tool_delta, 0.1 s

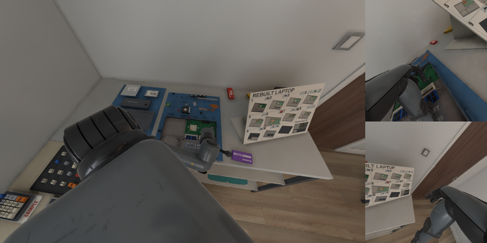R 555 232 109, 0 100 0, 74 0 68, 96, tips 17 -13 122, 29 106 123, 6 107 125, -18 107 121. L 143 632 323, 3 98 19, -14 19 -97, 31, tips 17 -14 110, 27 -79 111, 6 -44 75, -13 -40 67. Base. Head 48 55. Camera 662, 0 82 58, 100 0 0

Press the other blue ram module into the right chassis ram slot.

R500499500 L492499502500500500501t500501500i500500500m500500500r500500500 E500500
